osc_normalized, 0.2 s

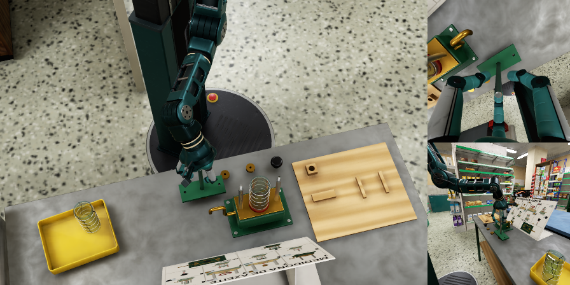R 196 -416 136, 0 0 -100, -92 40 0, 37, tips 0 -26 153, 24 14 152, -24 14 152. Base. Camera 599 -1050 1668, -23 42 -88, 90 42 -4

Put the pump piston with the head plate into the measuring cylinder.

[0.000, 0.000, 0.000, 0.000, 0.000, 0.000, 0.61, 0.000, 0.024, 0.000, -0.017, -0.010, 0.000, 0.017, -0.010, 0.000, 0.000, 0.000, 0.000]
